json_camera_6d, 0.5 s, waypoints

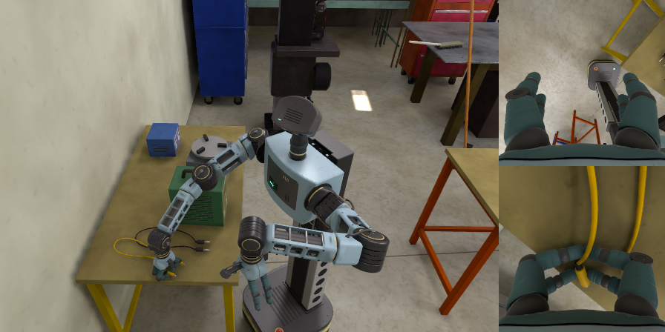R -347 455 1462, -1 78 63, 61 -49 62, 0, tips 19 -3 110, 19 8 110, -19 14 109, -19 -15 109. L 5 340 989, -1 78 63, -51 -55 67, 112, tips 19 66 131, 19 -66 131, -19 -66 131, -19 66 131. Base. Camera 1268, 1 -78 -63
{"right": {"position": [-0.347, 0.455, 1.462], "rotation": [-0.789, -0.389, 0.475, 0.614, -0.490, 0.619], "gripper": 0.000, "thumb": [0.019, -0.003, 0.110], "index": [0.019, 0.008, 0.110], "middle": [-0.019, 0.014, 0.109], "ring": [-0.019, -0.015, 0.109]}, "left": {"position": [0.005, 0.340, 0.989], "rotation": [-0.862, 0.315, -0.397, -0.507, -0.546, 0.667], "gripper": 0.112, "thumb": [0.019, 0.066, 0.131], "index": [0.019, -0.066, 0.131], "middle": [-0.019, -0.066, 0.131], "ring": [-0.019, 0.066, 0.131]}, "base": [0.000, 0.000, 0.000]}

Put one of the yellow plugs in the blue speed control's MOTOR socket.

{"right": {"position": [-0.347, 0.427, 1.440], "rotation": [-0.789, -0.389, 0.476, 0.614, -0.489, 0.620], "gripper": 0.000, "thumb": [0.019, 0.000, 0.109], "index": [0.019, 0.000, 0.109], "middle": [-0.019, 0.016, 0.109], "ring": [-0.019, -0.016, 0.109]}, "left": {"position": [0.004, 0.340, 0.989], "rotation": [-0.862, 0.316, -0.396, -0.507, -0.546, 0.668], "gripper": 0.112, "thumb": [0.019, 0.066, 0.131], "index": [0.019, -0.066, 0.131], "middle": [-0.019, -0.066, 0.131], "ring": [-0.019, 0.066, 0.131]}, "base": [0.000, 0.000, 0.000]}
